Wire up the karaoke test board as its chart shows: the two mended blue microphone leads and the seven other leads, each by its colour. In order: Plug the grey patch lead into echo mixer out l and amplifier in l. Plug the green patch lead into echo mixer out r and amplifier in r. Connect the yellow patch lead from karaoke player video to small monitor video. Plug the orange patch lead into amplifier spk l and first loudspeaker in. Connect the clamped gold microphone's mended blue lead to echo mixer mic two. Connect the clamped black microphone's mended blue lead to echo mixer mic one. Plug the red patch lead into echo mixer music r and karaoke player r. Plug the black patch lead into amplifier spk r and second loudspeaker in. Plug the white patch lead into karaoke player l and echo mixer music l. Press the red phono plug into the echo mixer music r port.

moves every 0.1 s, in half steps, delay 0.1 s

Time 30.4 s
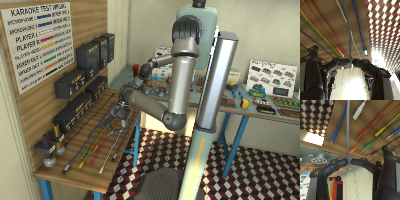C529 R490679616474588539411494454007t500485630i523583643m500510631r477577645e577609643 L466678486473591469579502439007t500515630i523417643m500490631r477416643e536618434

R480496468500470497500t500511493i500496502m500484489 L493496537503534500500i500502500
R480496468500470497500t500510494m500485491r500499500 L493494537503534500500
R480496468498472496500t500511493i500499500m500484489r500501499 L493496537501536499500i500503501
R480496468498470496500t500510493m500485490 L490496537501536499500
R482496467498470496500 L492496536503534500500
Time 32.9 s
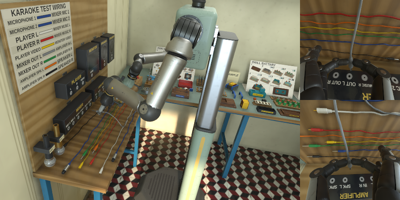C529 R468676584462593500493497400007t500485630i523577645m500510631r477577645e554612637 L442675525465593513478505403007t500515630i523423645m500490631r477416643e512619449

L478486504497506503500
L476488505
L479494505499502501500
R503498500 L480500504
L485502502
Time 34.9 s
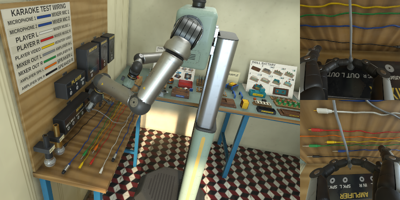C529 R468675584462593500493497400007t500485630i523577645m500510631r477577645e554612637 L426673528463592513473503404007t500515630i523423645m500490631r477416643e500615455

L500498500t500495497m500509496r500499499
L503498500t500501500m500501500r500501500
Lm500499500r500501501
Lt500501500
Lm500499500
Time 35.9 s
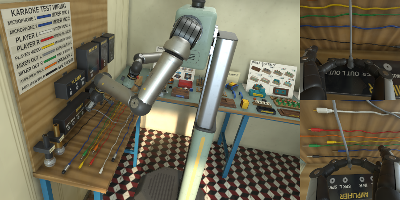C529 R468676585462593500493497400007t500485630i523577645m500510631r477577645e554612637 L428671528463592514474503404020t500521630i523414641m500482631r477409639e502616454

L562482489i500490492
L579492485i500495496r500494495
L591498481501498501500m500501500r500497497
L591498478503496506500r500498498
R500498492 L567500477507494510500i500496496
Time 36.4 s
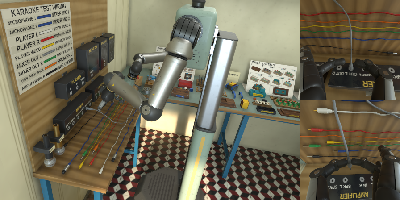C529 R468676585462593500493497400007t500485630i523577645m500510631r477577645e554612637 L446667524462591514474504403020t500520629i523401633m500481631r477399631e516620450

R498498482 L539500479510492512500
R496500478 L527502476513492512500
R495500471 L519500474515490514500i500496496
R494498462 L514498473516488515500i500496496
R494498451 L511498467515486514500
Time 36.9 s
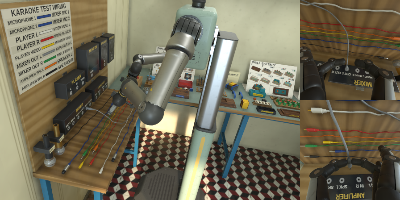C529 R467676580462593500493497400007t500485630i523577645m500509631r477577645e552613634 L457667518451585519481510402020t500520629i523401632m500482631r477398630e510604423

R492498432 L511496453513478512500
R485498419 L512494443510472507500
R474498427 L510494444501474496500
R467498448 L508494456492478488500
R464498475 L506494473489484485500
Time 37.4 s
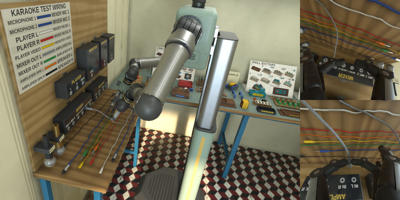C529 R462676562462593500493497400007t500485630i523577645m500509631r477577645e543617621 L460666505443581515500519402020t500520629i523401632m500482631r477398629e509593413

R464498497 L504492487488490486500
R468498508 L505492488487492488500e590578544
R471496508 L505496486487492488500e605590569
R472496507 L503498481488492486500e613590593
R482498505 L503498481490494488500e587568591
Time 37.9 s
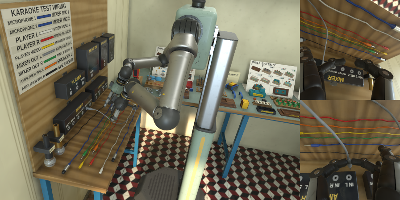C529 R452676559462593500493497400007t500485630i523577645m500509631r477577645e535616616 L461665499453588500513507401020t500520629i523401632m500482631r477398629e530608421

R494498503 L502498489491496492500e548542569
L501498496494496495500e519522539
hold
hold
hold
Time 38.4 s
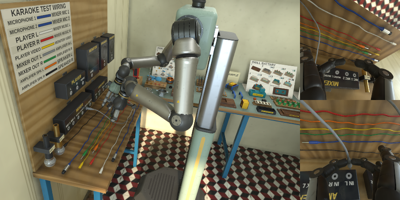C529 R449676560462593500493497400007t500485630i523577645m500509631r477577645e534615616 L462666496460592493517500401020t500520629i523401632m500482631r477398629e544619436

hold
hold
hold
L503498503
hold
L501498501
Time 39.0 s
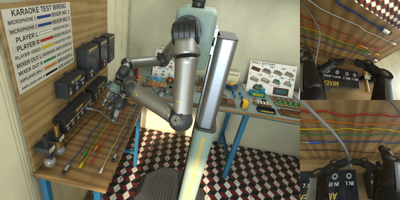C529 R449676560462593500493497400007t500485630i523577645m500509631r477577645e534615616 L462666496460591493517500401020t500520629i523401632m500482631r477398629e544619435

L501498501
hold
hold
R497496500499504504500
R494494500499506507500
R492492500499508507500
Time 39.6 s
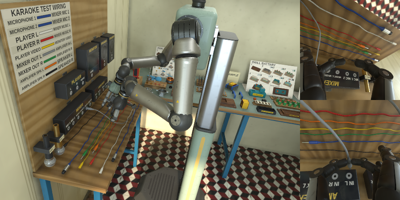C529 R449675560461592500492497400007t500485630i523577645m500509631r477577645e534615617 L462666496460591493517500401020t500520629i523401632m500482631r477398629e544619436

R490492502498508509500
R490492502498508509500
R490492502498508509500
R487494502499506507500
R483498504
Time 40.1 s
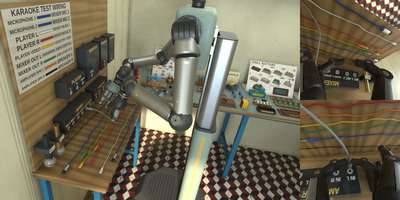C529 R446674560455589502484495401007t500485630i523577645m500509631r477577645e533613620 L462666496460591493517500401020t500520629i523401632m500482631r477398629e544619436

R483502504499500501500
R482502505499500501500
R482500505
R483498504
R485498502
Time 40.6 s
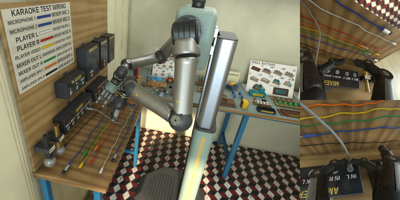C529 R440674561453588502483494402007t500485630i523577645m500509631r477577645e529611620 L462666496460591493517500401020t500520629i523401632m500482631r477398629e544619436

R482498505t500511493m500483489r500501500
R478498507t500513492m500481487
R479500505t500515490m500478484
R478498507t500516490m500476482
R475498507t500518488m500474480
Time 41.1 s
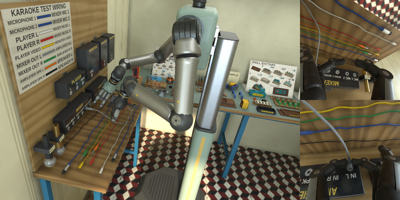C529 R437674561453588502484494402007t500485630i523577645m500510631r477578645e527610619 L462665496460591493517500401020t500520629i523401632m500482631r477398629e544619436

R473496508t500519486m500472477
R473496508
hold
hold
hold
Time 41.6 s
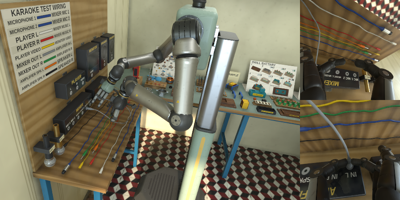C529 R434674562453588502484494402007t500485630i523577645m500510631r477578645e526610618 L462666496460591493517500401020t500520629i523401632m500482631r477398629e544619436

hold
R492496503 L499502499499496501500
R496498502t500515490m500477484 L495506493499492501500
R500498500t500505497m500491496 L490510488499486504500
R503498500t500499500m500499500 L489512485499480504500
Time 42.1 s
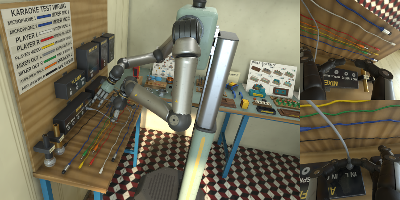C529 R434674562453588502484494402007t500485630i523577645m500510631r477578645e526610619 L461666495460591491520499402020t500520629i523401632m500482631r477398629e541618434

Rm500501500 L486516479496474504500
R503500500t500499500 L485520478496470504500
Rt500499500m500502500 L481522474496468507500
R503498500t500497500m500504500 L482522472496466507500
R508488500t500493500i500508496m500508500r500508496 L480522471496466507500
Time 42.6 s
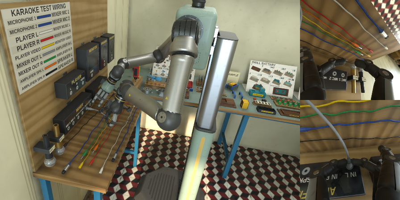C529 R435674562453588502483494402009t500484630i523577645m500511631r477578645e526610619 L456671490459589478544498410020t500520629i523401632m500482631r477398629e529614428

R518478498t500493500i500514492r500516491 L481522474496466507500
R537474496t500497499i500514492r500517490 L481522474496464507500
R553474492t500501499i500513491r500515490 L482522475496464504500
R575484490i500511493r500510492 L481522474495466506500
R592494489501502501500i500508494r500506495 L481522474496466507500
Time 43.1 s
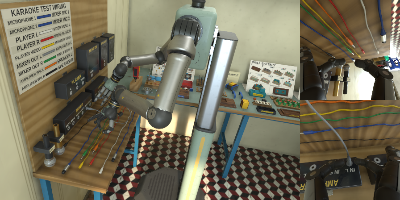C529 R442669561453588502484494402022t500478629i523592637m500518631r477596635e531613619 L450678481465585461572498430020t500520629i523401632m500482631r477398629e521613431

R600504497503510500500i500507495r500504497 L478522474496466507500
R597508513501520499500m500500499 L479522475496466507500
R576512532503528497500 L479522473496466507500
R553514549506534497500i500503497 L478524474496466507500
R538514554506536497500 L472526474495466506500
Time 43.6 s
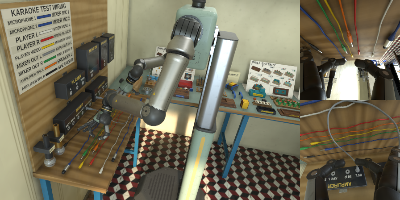C529 R466670563454588510470495405021t500480629i523601631m500518630r477603629e546616625 L444685473475581448591501458020t500520629i523401632m500482631r477398629e515615437

R529514554504536498500 L464528480496470504500
R526512557504538498500i500503497 L456528489499478504500
R524512557506538497500 L453526498499486504500
R519514556506536497500 L463520502
R515512557504536498500 L473512503
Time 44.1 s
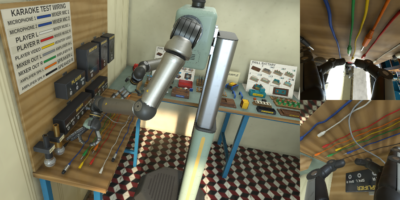C529 R474674579464589529439501421021t500480629i523600632m500518630r477602629e554617627 L434693469486579440598504482020t500520629i523401632m500482631r477398629e506616448

R512512560504538498500 L487504502
R511514559506536497500
R507512558506536497500
R504512561506536500500
R501514561506536500500
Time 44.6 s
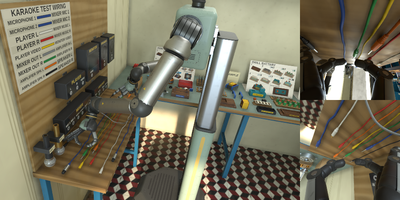C529 R478678595479588543415506447021t500480629i523600632m500518630r477602629e558619626 L430695469485579440598504482020t500520629i523401632m500482631r477398629e503615450

R498514564506538497500
R498512561506536497500
R498512561504536498500
R497512562504536498500
R498512561504536498500
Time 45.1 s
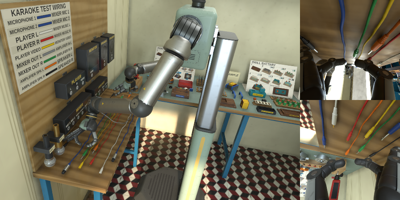C529 R477682613498586551402510480021t500480629i523600632m500518630r477602629e557620624 L430695469485579440598504482020t500520629i523401632m500482631r477398629e503615450

R497510560504534498500
R495512558504534498500
R489518547504528498500
R485524537503520500500
R483524522501510501500
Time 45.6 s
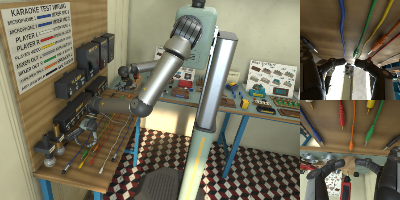C529 R476687629517584552402512513021t500480629i523600632m500518630r477602629e551619622 L430695470485579440598504482020t500520629i523401632m500482631r477398629e503615450

R486520509501504501500
R493510502
R500502500
hold
hold
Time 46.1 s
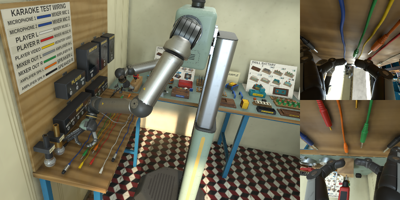C529 R473691632520583552402512518021t500480629i523600632m500518630r477602629e546618621 L430695469485579440598504482020t500520629i523401632m500482631r477398629e503615450

hold
hold
L501500499
hold
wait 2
R489500503 L492504500
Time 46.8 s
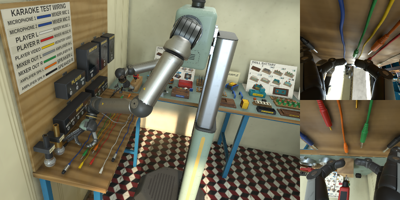C529 R473691632519583552402512518021t500480629i523600632m500518630r477602629e546618621 L430695469485579440598504482020t500520629i523401632m500482631r477398629e503615450

R476504505 L482512502
R469508504 L476514505
R469512504 L476514505
R482516505 L479512505i500495495
R496516502500500500500 L486510503i500494495
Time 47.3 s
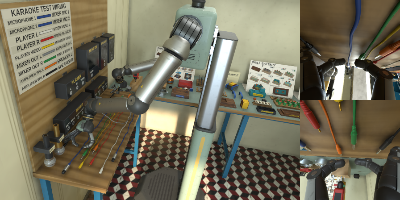C529 R466693633520583552402512518021t500480629i523600632m500518630r477602629e539616619 L425698470485579440598504482020t500520629i523400632m500482631r477398629e499614455

R510512498501500499500 L493506502501500499500i500495496
R518506495504500498500 L500504500501500496500
R525500496504498498500i500502498 L507498498500500494500i500499499
R528498496503498497500i500502498 L510494498500500494500
R532498494 L513492498501500493500i500501501
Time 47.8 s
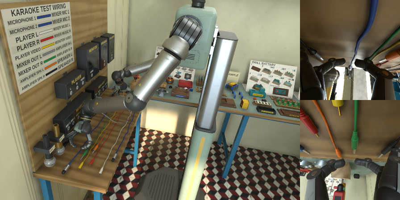C529 R468696632520582554402513518021t500480629i523601631m500518630r477602629e539616619 L423700471488579440598502482020t500520629i523396628m500482631r477398629e496614458

R537500493 L513492498501500493500
R537500496i500503497 L514492497501500493500
R531496496i500504496 L514492497501500493500i500500499
R520486496 L513492498500500492500i500501500
R504476498i500503497 L513492498500500492500
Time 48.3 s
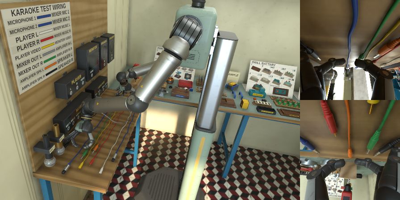C529 R477696631521581554402514517021t500480629i523601631m500518630r477602629e547618621 L426699470493581441598495482020t500520629i523397629m500482631r477398629e498615458

R483478495499496504500i500503497 L511492497501498493500
R463484490495492512500 L513492495501498493500i500500501
R443498485491490516500 L517494496501500493500
R431510483488486519500 L521494498500500494500i500500501
R433514484490486520500 L527494495
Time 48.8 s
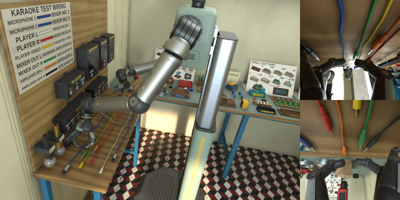C529 R470692629512585552401507512021t500480629i523601631m500518630r477602629e546618622 L429697469499581442598488482020t500520629i523396628m500482631r477398629e500616458

R444514487489488517500 L534498493500500497500
R460508490492492514500 L538500494i500499499
R474506493495494509500 L538498494
R487502496497496506500 L535498494
L531498493
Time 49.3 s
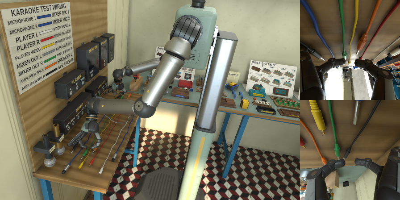C529 R455696626496589545400494503021t500480629i523601631m500518630r477602629e541617621 L438697468501581442597486482020t500520629i523398630m500482631r477398629e507618453

L520488496
L507478498
L497474503501506501500
L492476506503514503500
L486488509504520504500
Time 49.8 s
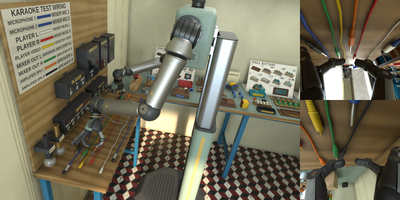C529 R455696626494589545400493502021t500480629i523601631m500518630r477602629e541616621 L442693467499582442597487480020t500520629i523398630m500482631r477398629e512619450

L484502512507526504500
L477508514507530504500
L475510515509532505500
L475510512509534505500
L478510515509534505500
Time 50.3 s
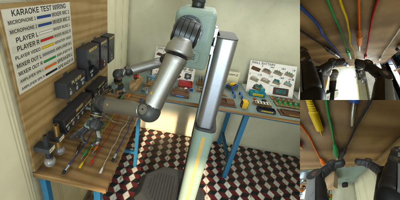C529 R455696626494589545400493502021t500480629i523601631m500518630r477602629e541616621 L435693471482584449589492456020t500520629i523398630m500482631r477398629e511617444

L478508515509530505500
L479506511509528505500e479480475
L483506509507524504500
L486506509506520503500
L490504507504516501500
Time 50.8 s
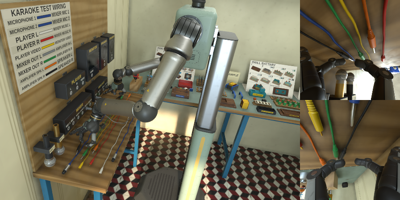C529 R455696625494589545400493502021t500480629i523601631m500518630r477602629e541617621 L429696475466586463573500432020t500520629i523398630m500482631r477398629e507612437

L494500503504510501500
hold
hold
L494502500499496501500
L485506502499492501500
